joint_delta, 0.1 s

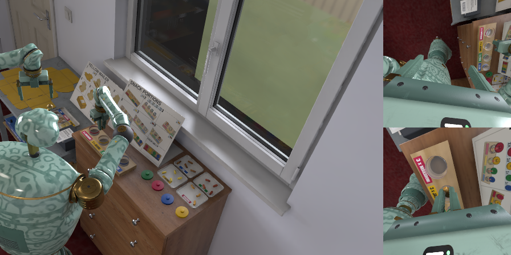R joints 108 2 -95 56 -115 113 -42, 571 -13 1050, -2 -1 -100, 85 -53 -1, 12. L joints 159 36 -102 96 -92 140 -133, 339 175 1331, 0 0 -100, 61 -79 0, 110. Torso joints 313. Base. Camera -742 -743 2404, 74 15 -65, 32 -93 16

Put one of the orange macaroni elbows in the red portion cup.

R491385485335510494414497 L500500501500501500501500 B500500500
